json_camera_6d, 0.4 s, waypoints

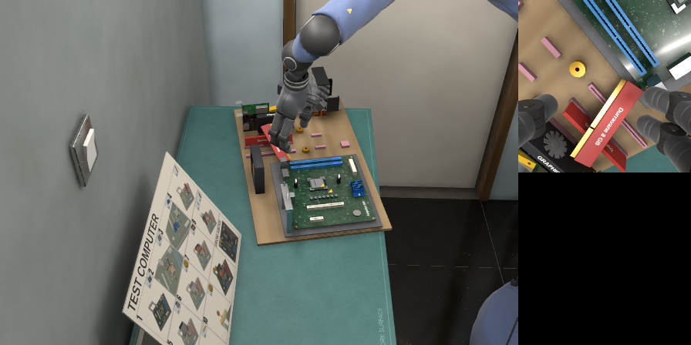R 89 -103 1673, -1 65 76, -58 62 -53, 79, tips 0 -57 177, 15 46 178, -15 43 178. Base. Camera 1939, -3 -74 -67
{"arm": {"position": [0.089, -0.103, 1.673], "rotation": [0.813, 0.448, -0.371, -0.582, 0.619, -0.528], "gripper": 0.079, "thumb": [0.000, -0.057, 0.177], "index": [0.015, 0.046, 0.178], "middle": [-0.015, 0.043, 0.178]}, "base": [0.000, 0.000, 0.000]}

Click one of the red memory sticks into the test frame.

{"arm": {"position": [0.064, -0.116, 1.682], "rotation": [0.599, 0.630, -0.494, -0.801, 0.484, -0.353], "gripper": 0.052, "thumb": [0.000, -0.039, 0.177], "index": [0.015, 0.033, 0.179], "middle": [-0.015, 0.032, 0.178]}, "base": [0.000, 0.000, 0.000]}
